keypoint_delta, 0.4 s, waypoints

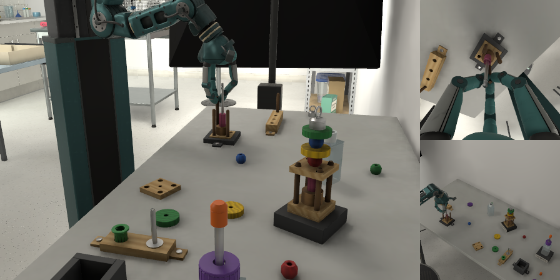R 16 260 1097, 0 100 0, -98 0 19, 4, tips 0 -10 152, 8 5 152, -10 6 152. Base. Camera 372, 0 33 94, 100 1 0

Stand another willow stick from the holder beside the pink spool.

R500514500496500501504500499t500508496i489494494m510494494 B500500500
